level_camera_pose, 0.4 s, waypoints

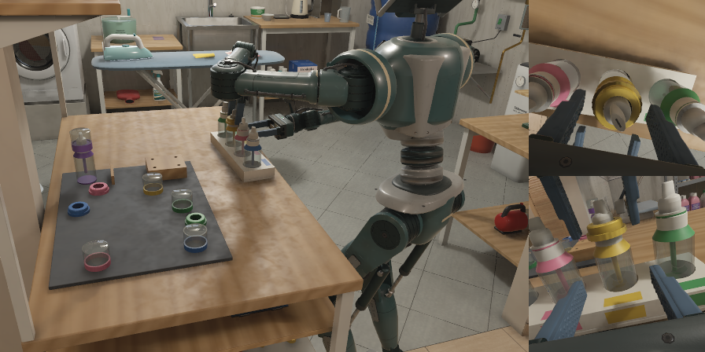R -14 561 1495, -93 7 -37, -37 1 93, 70. L -79 507 1466, -13 99 -4, -35 -1 94, 68. Base. Camera 639, 2 44 90, 100 -3 0
R496640624407507463463501593070 L480627616487599496465499594068 B500500500

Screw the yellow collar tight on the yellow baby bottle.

R481640617407508464464501593070 L480627617499600501433499574068
